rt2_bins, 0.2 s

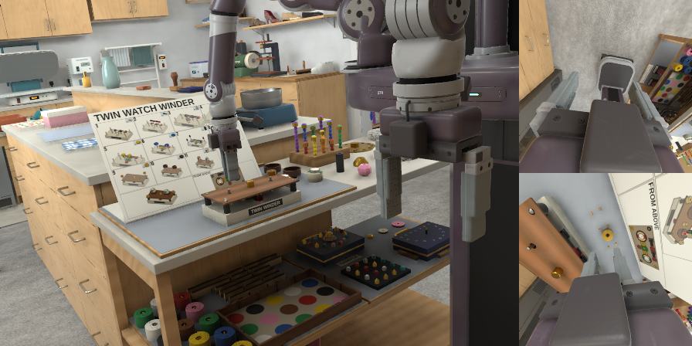R 206 -552 79, 0 1 -100, -29 -96 -1, 30. L 405 175 195, 0 0 -100, 0 -100 0, 94. Base. Camera 842 469 401, -56 -79 -26, -79 60 -10

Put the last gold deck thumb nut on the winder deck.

0 137 121 116 128 127 177 173 128 128 128 128 128 128 0 128 128 128
